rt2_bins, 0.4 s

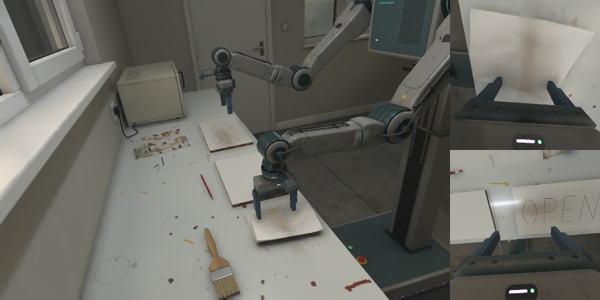R 726 -240 183, 0 0 -100, 0 -100 0, 110. L 716 274 16, -1 0 -100, 100 0 -1, 97. Camera 949 892 565, -15 -88 -45, -97 22 -11

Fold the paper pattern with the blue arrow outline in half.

0 128 128 128 128 128 128 0 127 134 170 128 127 128 31
